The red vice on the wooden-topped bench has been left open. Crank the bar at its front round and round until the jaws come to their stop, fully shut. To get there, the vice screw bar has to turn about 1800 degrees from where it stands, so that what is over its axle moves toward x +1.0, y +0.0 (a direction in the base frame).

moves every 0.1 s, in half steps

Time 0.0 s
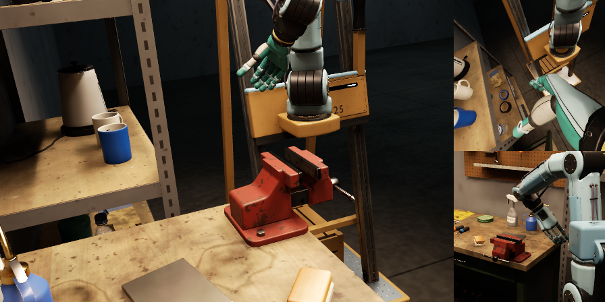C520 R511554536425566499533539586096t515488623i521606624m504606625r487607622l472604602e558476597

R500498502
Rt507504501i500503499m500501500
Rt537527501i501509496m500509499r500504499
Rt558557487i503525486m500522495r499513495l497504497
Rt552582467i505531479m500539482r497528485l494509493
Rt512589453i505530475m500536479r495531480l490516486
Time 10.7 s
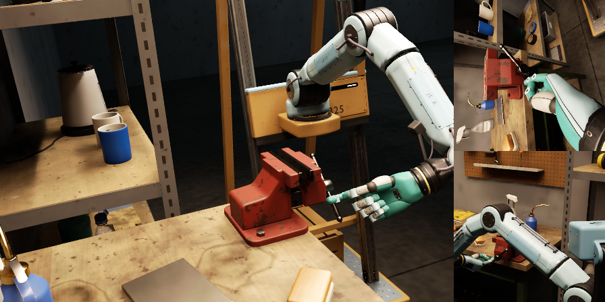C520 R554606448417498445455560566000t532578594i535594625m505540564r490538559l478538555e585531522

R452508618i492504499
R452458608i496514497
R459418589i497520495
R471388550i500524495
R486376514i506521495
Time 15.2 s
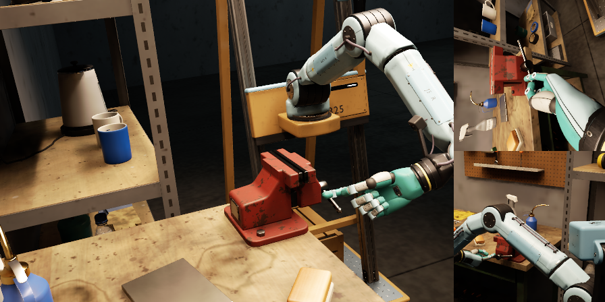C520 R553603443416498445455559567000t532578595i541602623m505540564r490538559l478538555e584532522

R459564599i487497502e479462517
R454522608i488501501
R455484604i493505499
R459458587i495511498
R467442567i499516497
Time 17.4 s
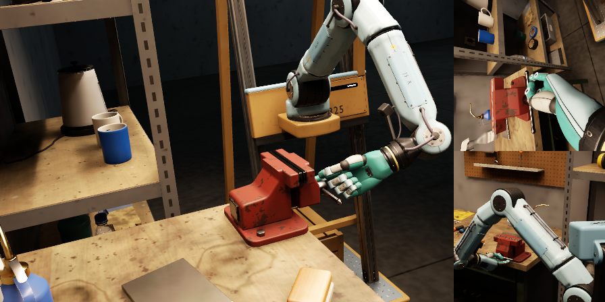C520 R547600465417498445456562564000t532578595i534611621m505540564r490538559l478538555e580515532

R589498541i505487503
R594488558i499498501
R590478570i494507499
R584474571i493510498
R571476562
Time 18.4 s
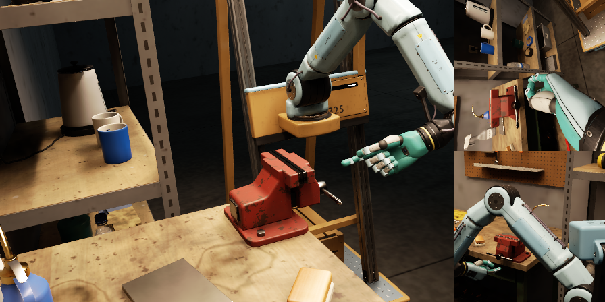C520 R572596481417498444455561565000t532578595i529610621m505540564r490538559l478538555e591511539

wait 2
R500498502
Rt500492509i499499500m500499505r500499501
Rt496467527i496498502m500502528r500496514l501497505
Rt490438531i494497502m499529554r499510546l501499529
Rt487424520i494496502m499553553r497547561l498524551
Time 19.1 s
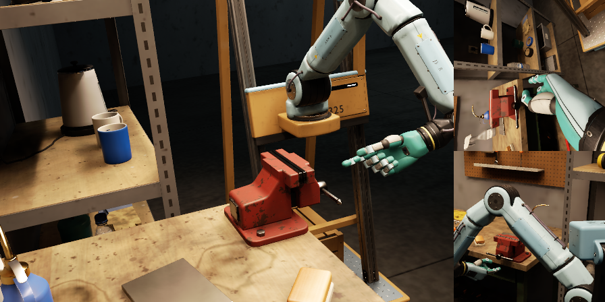C520 R572596481417498444455561565010t529550619i525609623m505541593r490533576l479534563e591511539

Rt486440505m499562533r498567548l491561544
Rt491465497m500542509r499556519l493567520
Rt495485496m500521500l498541499
Rt498494498r500513497l500518493
hold
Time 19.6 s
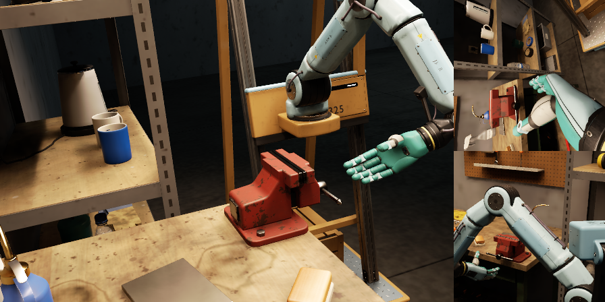C520 R572596481417498444455561565096t516489623i522606624m504605625r488601623l472599605e591511539

hold
hold
hold
hold
hold
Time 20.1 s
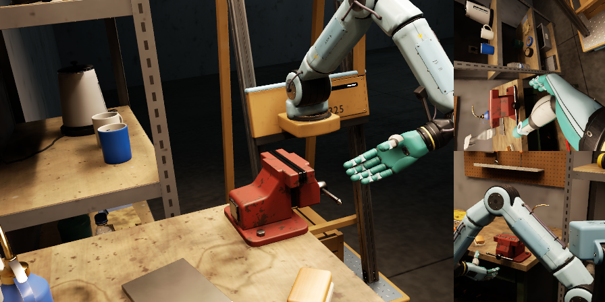C520 R572596481417498444455561565096t515488623i522606624m504606625r488607621l472604602e591511539

hold
hold
hold
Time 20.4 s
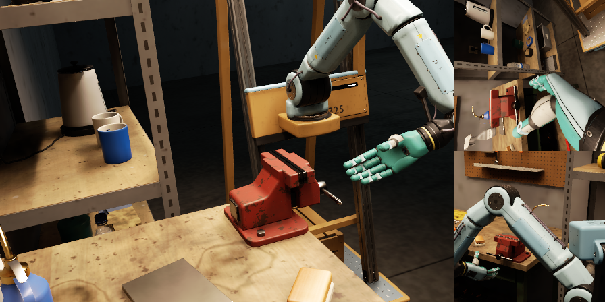C520 R572596481417498444455561565096t515488623i522606624m504606625r488607621l472604602e591511539

hold
hold
hold
hold
hold
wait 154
done
